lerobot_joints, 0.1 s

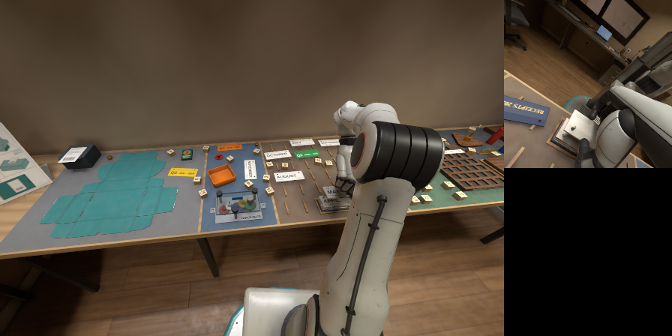R joints 16 29 85 -58 125 115, 507 -202 848, 0 0 -100, -99 -12 0, 30, tips 23 32 157, 23 101 158, 9 64 89, -15 61 80, -32 59 72. Torso joints 362. Base. Camera 24 158 1433, 72 2 -69, 3 -100 0
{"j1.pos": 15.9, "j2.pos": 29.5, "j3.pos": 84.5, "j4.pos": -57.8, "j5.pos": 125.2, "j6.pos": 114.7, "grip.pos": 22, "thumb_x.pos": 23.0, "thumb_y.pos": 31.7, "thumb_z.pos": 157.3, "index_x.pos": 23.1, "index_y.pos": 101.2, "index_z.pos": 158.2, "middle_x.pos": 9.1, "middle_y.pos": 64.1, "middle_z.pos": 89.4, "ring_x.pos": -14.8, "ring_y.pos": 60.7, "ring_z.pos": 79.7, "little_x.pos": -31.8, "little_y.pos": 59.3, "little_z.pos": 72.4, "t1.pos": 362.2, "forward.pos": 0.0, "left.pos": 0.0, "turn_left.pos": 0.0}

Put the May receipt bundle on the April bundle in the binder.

{"j1.pos": 15.9, "j2.pos": 29.5, "j3.pos": 84.8, "j4.pos": -57.5, "j5.pos": 124.7, "j6.pos": 115.1, "grip.pos": 10, "thumb_x.pos": 23.2, "thumb_y.pos": 39.6, "thumb_z.pos": 154.8, "index_x.pos": 23.8, "index_y.pos": 94.5, "index_z.pos": 156.0, "middle_x.pos": 9.0, "middle_y.pos": 64.1, "middle_z.pos": 89.3, "ring_x.pos": -14.2, "ring_y.pos": 60.3, "ring_z.pos": 80.0, "little_x.pos": -31.2, "little_y.pos": 59.2, "little_z.pos": 72.3, "t1.pos": 362.2, "forward.pos": 0.1, "left.pos": -0.1, "turn_left.pos": 0.0}
